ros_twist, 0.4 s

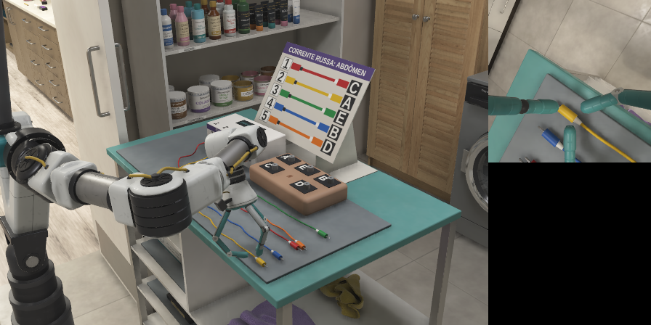R 436 -471 19, 0 -42 -91, 1 91 -42, 29, tips 0 -21 168, 18 11 167, -18 11 168. Base. Camera -175 -1384 832, 49 75 -44, 83 -56 -4

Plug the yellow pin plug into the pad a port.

twist: {linear: {x: 0.020, y: -0.008, z: -0.020}, angular: {x: -0.02, y: 0.00, z: 0.02}}
gripper: {position: 0.029}
thumb: {thumb_x: 0.000, thumb_y: 0.000, thumb_z: 0.000}
index: {index_x: 0.000, index_y: 0.000, index_z: 0.000}
middle: {middle_x: 0.000, middle_y: 0.000, middle_z: 0.000}
cmd_vel: {linear: {x: 0.000, y: 0.000}, angular: {z: 0.000}}
